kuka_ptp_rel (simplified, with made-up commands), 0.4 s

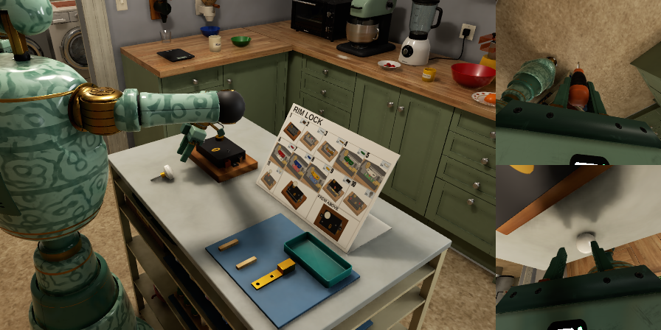R joints 91 55 -107 101 -89 85 -122, 385 -229 77, -35 36 -86, -72 -69 0, 46. L joints -23 104 35 92 143 -117 144, 402 514 274, 0 0 -100, 100 8 0, 28. Torso joints 387. Base. Camera -669 -955 797, 78 35 -52, 41 -91 0

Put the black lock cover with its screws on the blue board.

R: PTP_REL {A1 7.28, A2 -6.20, A3 -0.90, A4 -10.65, A5 -7.66, A6 5.61, A7 0.01}
L: GRIP(0.0)
